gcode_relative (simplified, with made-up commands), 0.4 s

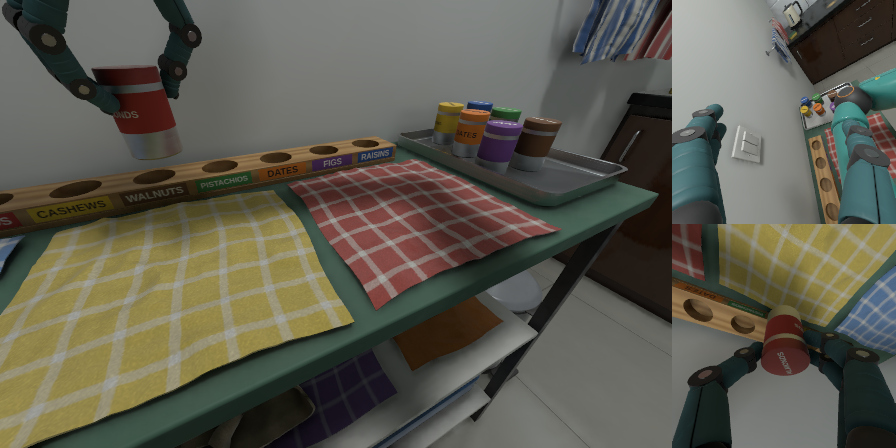R 505 7 148, 31 15 -94, -46 89 -1, 40, tips 0 -29 145, 12 28 147, -12 29 147. L 468 -160 499, 25 -87 -43, -78 8 -62, 126, tips 0 75 145, 12 -74 147, -12 -74 147. Base. Head -26 34. Camera 181 -39 175, 75 -37 -55, -44 -90 0

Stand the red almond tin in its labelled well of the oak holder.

T1 G91 G1 X31.6 Y72.9 Z-4.8 A0.2 B0.2 C4.1 S25.6
